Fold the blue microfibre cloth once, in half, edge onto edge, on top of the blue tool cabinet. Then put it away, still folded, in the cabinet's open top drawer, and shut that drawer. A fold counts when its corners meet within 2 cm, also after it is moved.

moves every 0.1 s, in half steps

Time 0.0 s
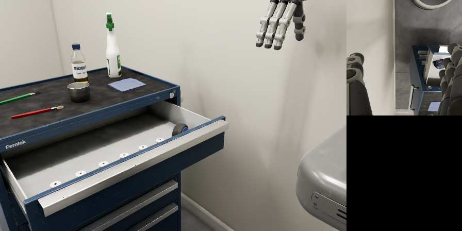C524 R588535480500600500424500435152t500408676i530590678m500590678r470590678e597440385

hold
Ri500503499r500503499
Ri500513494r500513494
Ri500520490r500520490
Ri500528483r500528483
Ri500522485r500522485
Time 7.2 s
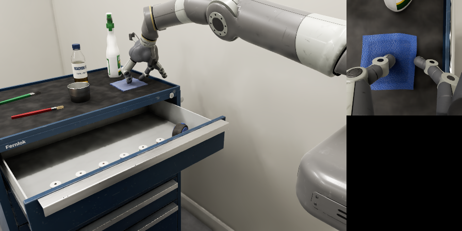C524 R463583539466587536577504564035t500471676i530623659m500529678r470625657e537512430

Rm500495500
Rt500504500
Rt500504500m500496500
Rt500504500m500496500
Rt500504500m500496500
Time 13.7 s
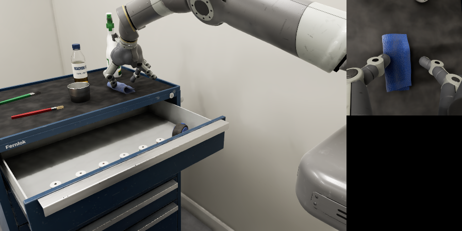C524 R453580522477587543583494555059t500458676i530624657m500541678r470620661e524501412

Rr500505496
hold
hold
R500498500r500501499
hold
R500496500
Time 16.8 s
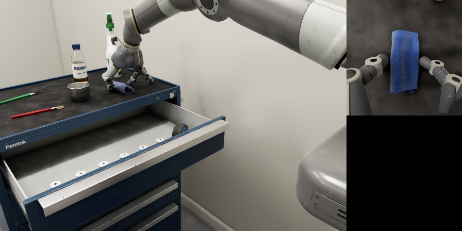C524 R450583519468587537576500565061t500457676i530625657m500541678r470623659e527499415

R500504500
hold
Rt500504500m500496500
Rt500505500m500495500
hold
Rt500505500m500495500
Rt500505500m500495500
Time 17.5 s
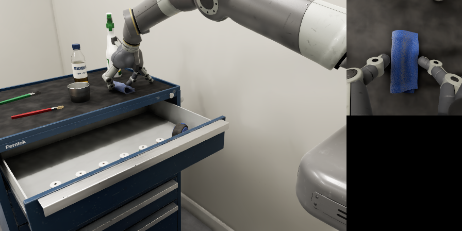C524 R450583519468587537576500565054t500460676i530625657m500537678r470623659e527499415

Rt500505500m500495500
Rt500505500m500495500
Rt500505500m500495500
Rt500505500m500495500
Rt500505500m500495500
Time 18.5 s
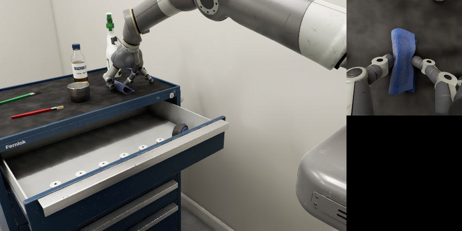C524 R450583519468587537576501565032t500468676i530625657m500524678r470623659e527499415

Rt500506500m500495500
Rt500506500m500495500
Rt500506500m500495500
Rt500506500m500495500
Rt500506500m500495500
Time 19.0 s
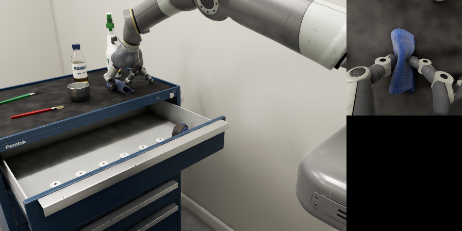C524 R450583519468587537576501565019t500475676i530625657m500517678r470623659e527499415

Rt500507500m500494500
Rt500507499m500494499
Rt500507499m500494499
Rt500507499m500494499
Rm500495500
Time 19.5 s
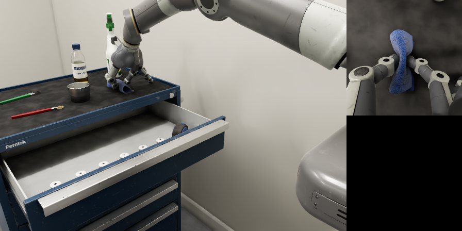C524 R450583519468587537576501565006t500481677i530625657m500511679r470623659e527499415

Rt500506500m500494500
Rt500507499m500493499
Rt500503499m500496498
Rt500508497i500498502m500489495r500500499
Rt500511496i500493506m500484493r500497503
Rt500514494m500481491r500493506
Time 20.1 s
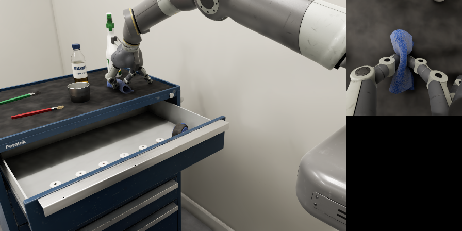C524 R450583519468587537576501565004t500482677i530621660m500509679r470620661e527499415

R504500502t500513495i500492506r500492506
R504492500i500492506r500491506
R506476496i500492506r500493505
R509460488t500510496i500492505m500486494r500492505
R521454473t500507498i500492505m500490496r500492505
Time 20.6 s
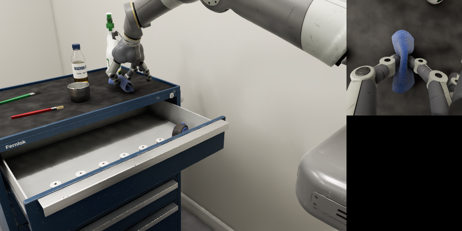C524 R452578518468587537576500565003t500482677i530611668m500509679r470609669e528494413

R530460459i500492505r500495503
R531470439498500498500t500508497i500492504m500489495r500497501
R528482421496500496500t500509497i500493504m500487495r500497501
R520496407496500494500t500510496i500494503m500486494r500496502e503442434
R511504399494500494500t500511496i500495502m500484493r500494503e497454432
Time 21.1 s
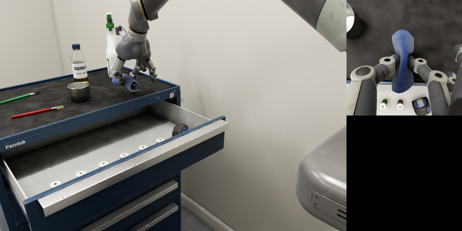C524 R459572497470588535576500565004t500482677i530599674m500509679r470601673e532475398

R505510396494500494500t500512495i500496502m500483492r500494503
R505510394494500492500t500513495m500481491r500495502
R505510392492498492500i500498501
R503510396492498494500r500498501
R504510402494500494500
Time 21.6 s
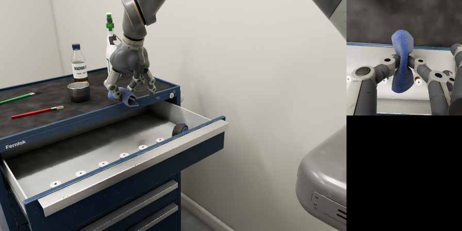C524 R461575467474592530576500566003t500483677i530595676m500509679r470595676e533464381

R504508412494500494500
R503506436496500494500
R502504462496500496500t500511496m500484493
R501504484t500510496m500485493
R500500496t500507498m500490496
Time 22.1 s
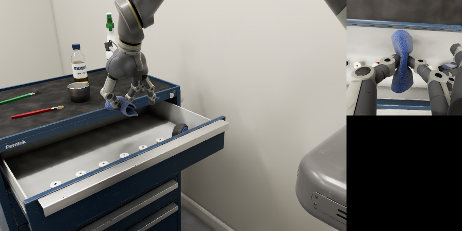C524 R462576455476593527576500566003t500483677i530595676m500509679r470595676e534460372

Ri500504498r500503498
Ri500505498r500505497
Rt500508497i500506497r500506497
Ri500504498r500505498
Ri500503498
hold
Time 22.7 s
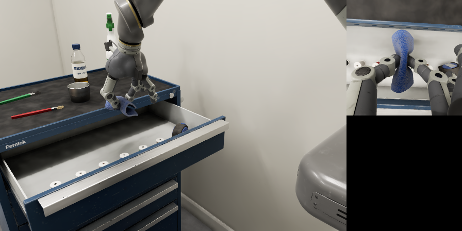C524 R462576455476593527575500566004t500482677i530601673m500510679r470602673e534461372

hold
R500514502502500500500i500501500r500501500
R498530502502500502500
R496552502504500504500
R494570506506500506500r500500499
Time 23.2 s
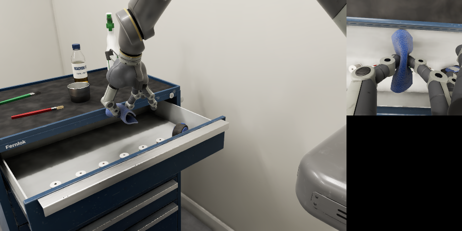C524 R461584455475592529575500566004t500482677i530603673m500510679r470603673e532463373

R492582510506500506500m500488495
R489584517506500506500t500509497i500497501m500487495r500499500
R485580517504500506500t500510496i500495502m500485494r500496502
R483574519504500504500t500511496i500495502m500484493r500494503
R487566517t500512495i500496502m500483492r500494503
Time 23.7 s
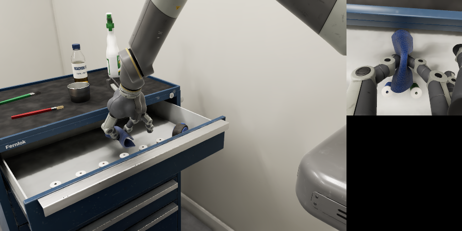C524 R457606460472590533575499566003t500483677i530598674m500509679r470598674e524474382

R490558510t500513495m500481491
R494546506500500502500i500498501
R498534504i500498501r500498501
R500522502t500511496m500484493
R500512500t500508497m500488495
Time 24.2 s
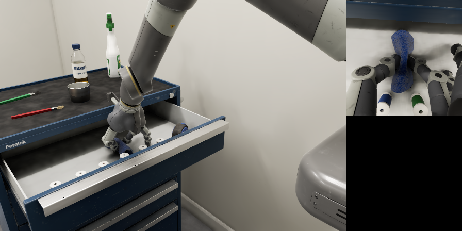C524 R456616461471590533576500566003t500483677i530595676m500509679r470595676e520482387

R500506498t500507497i500502499m500489496r500502499
Ri500505498r500504498
Rt500509497m500488495
Ri500501500m500486494r500501500
Rt500510496
Rt500503497i500505497m500495496r500505497
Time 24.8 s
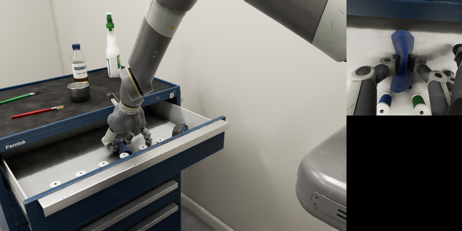C524 R456617461471590534576500566004t500482677i530598675m500509679r470598675e520483387

Rt500490499i500516490m500513499r500511494
Rt500481499i500516490m500525499r500518489
Rt500480500i500516489m500526500r500516489
Rt500486500i500513490m500517500r500515488
Rt500494500i500510492r500511491
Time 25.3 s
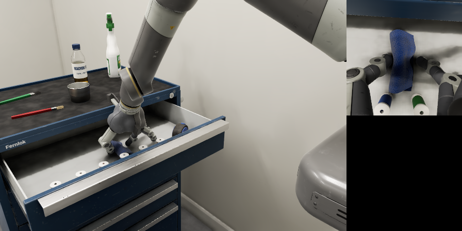C524 R456617461471590533576500566049t500463676i530620660m500535678r470619661e520482387

Rr500506495
Rr500503498
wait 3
R500498500
R500496500
R500494500
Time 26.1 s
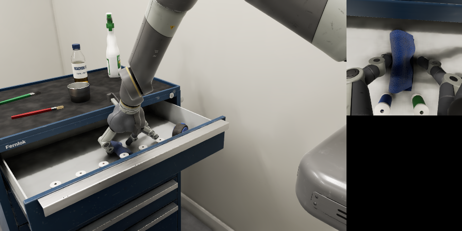C524 R456617461471590533576500566050t500462676i530624657m500536678r470624657e520482387

R502490500
R502484500
R502474498
R504466496
R506462494
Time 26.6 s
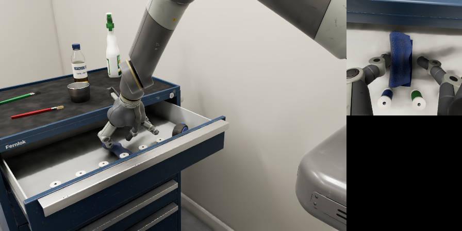C524 R457611461471590533576500566050t500462676i530624657m500536678r470624657e522478385

R508462492
R506472494
R502482496
R502492498
hold
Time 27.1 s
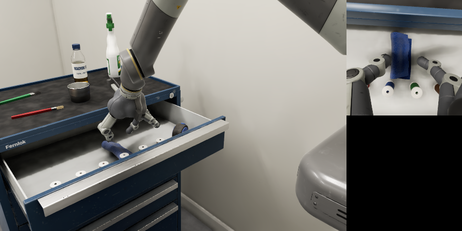C524 R458604459471590533576500566050t500462676i530624657m500536678r470624657e524474382

hold
hold
R504490494500502496500t500509500m500491500
R509476486500504490500t500512500m500488500
R519458473499508484500t500513500m500487500
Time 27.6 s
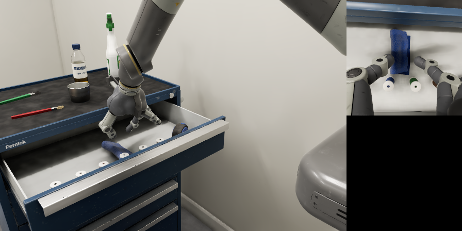C524 R460601457476591534577496564034t500470676i530624657m500528678r470624657e523473377

R528446463499512480500
R542442448497510480500t500504499i500499501m500494498r500499501
R555444433493506482500t500503500i500501500m500496500r500501500
R565448427491504486500t500503499m500496499r500499500
R569456421490504490500t500506498i500495504m500492498r500497503
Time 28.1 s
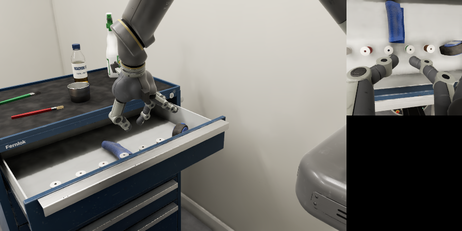C524 R474586440491595530580488559018t500477676i530624658m500519678r470623659e529464358

R572470417490502490500t500501500i500499500m500499500r500500499
R574482415492500492500t500503499i500501499m500495499r500502498
R574496415494502492500t500500501i500506494m500502501r500504496
R572506417494502494500t500501500i500506495m500498500r500504497
R561522429t500500501i500505495m500503501r500505496
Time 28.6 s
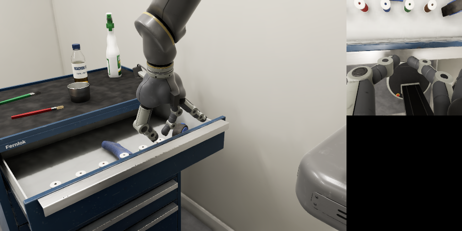C524 R494584417496597524580489559013t500480675i530621660m500516677r470622660e545451347

R552536444496500496500t500502499i500504496m500497499r500503497
R532548465t500500501i500504496m500502501r500502498
R515554481i500503497r500502498
R500546500i500503497r500504496
R489530513i500503497
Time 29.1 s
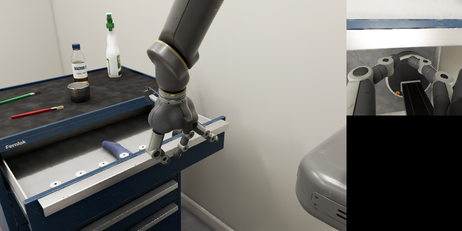C524 R499595411498597523580488559014t500480676i530620661m500517678r470622659e543453345

R483516521500500500500i500503497
R479506525502500502500i500503497r500504496
R477500527504500504500i500503497r500503497
R470498535506500506500t500499500i500507494
R464498542508498506500
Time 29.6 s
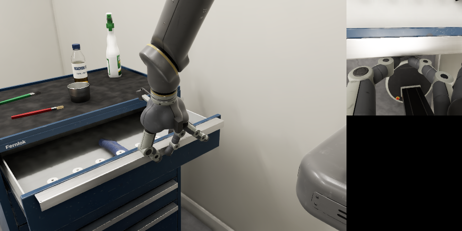C524 R494598417496597525580488559014t500480676i530618663m500517678r470621660e537457348

R462498546510498508500
R458498550510500510500i500503497r500503497
R454498552510500510500t500499500
R450498556512498509500
R451498558512498509500r500503497
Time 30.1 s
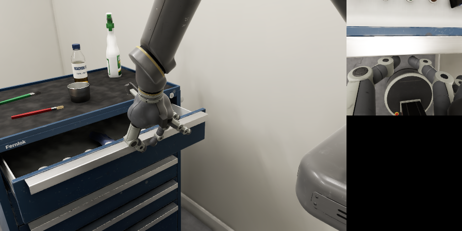C524 R481598432489593535580488559014t500480676i530624657m500518678r470620661e531462352

R449496558513498511500
R449496560513498511500
R449496560513500511500r500503497
R449496558512500509500
R450496554512498509500r500503497
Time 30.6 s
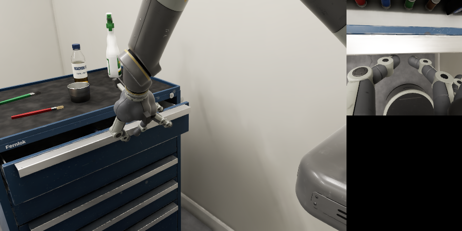C524 R468598447481588544580487559014t500480676i530625657m500518678r470618663e524469357

R456494550512498509500r500507494
R464494540510498510500
R471496531506500508500
R479500525504500506500
R483500523504500504500t500499501
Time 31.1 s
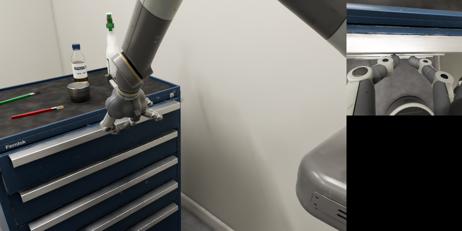C524 R459598457475583550580488559015t500480676i530625657m500518678r470625657e520475362

R487500519504500502500
R492500510
R498500502502500502500t500501500
hold
hold
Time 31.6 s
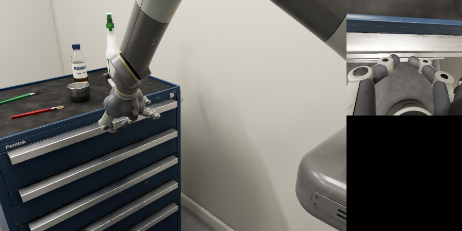C524 R458598459474582552580488559015t500479676i530625657m500518678r470625657e519476362

R500502500
hold
hold
R504498498t500493499m500508500
R508496492t500485499m500516500
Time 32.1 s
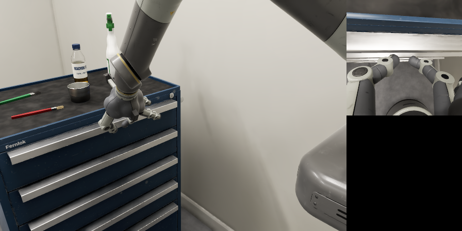C524 R458598459474582552580488559017t500479676i530625657m500519678r470625657e519476362

R513496485m500514500
R519494479
R525486471t500496500
R529476467
R530466463
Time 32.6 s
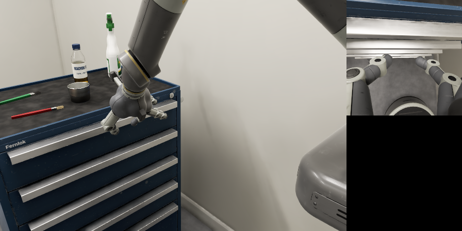C524 R465593451474582552580488559044t500465676i530625657m500533678r470625657e523470357

R532460463
R532458463
R531460467
R523470477
R513482485
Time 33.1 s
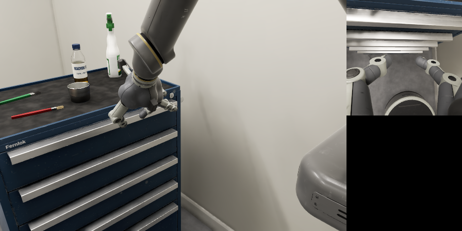C524 R472584443474582552580488559044t500465676i530625657m500533678r470625657e532461347

R504492494
hold
hold
hold
R502500500
hold
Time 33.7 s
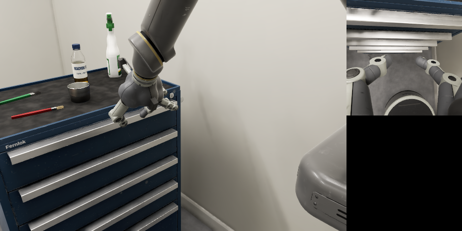C524 R472583442474582552580488559044t500465676i530625657m500533678r470625657e533461346

hold
hold
hold
hold
hold
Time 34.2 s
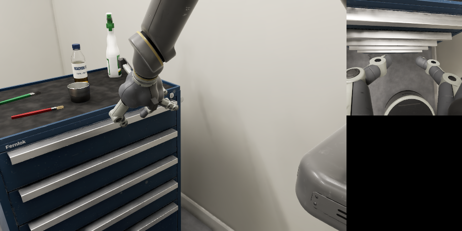C524 R473583442474582552580488559044t500465676i530625657m500533678r470625657e533461346

hold
hold
hold
hold
hold
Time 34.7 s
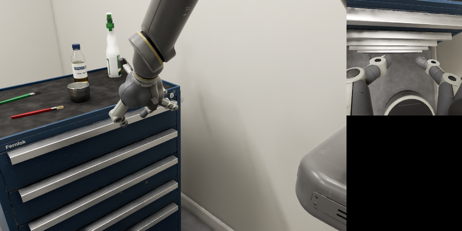C524 R473583442474582552580488559044t500465676i530625657m500533678r470625657e533461346

done
